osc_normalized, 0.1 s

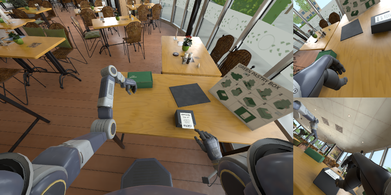R 277 -302 117, 82 19 -53, 52 12 85, 24, tips 15 19 124, 15 73 125, 6 44 74, -10 40 66, -21 39 59. L 598 81 145, -8 1 -100, -55 84 5, 15, tips 15 -32 124, 21 -62 125, 4 -62 125, -12 -63 122, -28 -65 109. Base. Head -3 52. Camera 108 -5 697, 62 -3 -78, -5 -100 0

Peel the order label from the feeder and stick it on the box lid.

[0.013, 0.001, -0.030, 0.002, -0.014, -0.001, 0.71, 0.008, 0.052, -0.007, 0.008, -0.049, -0.007, 0.000, 0.000, -0.010, -0.006, 0.000, -0.014, -0.005, 0.000, -0.015, 0.000, 0.000, 0.000, 0.000, 0.000, 0.000, 0.69, 0.000, 0.000, 0.000, 0.000, 0.000, 0.000, 0.000, 0.000, 0.000, 0.000, 0.000, 0.000, 0.000, 0.000, 0.000, 0.000, 0.000, 0.000, 0.000, 0.000]
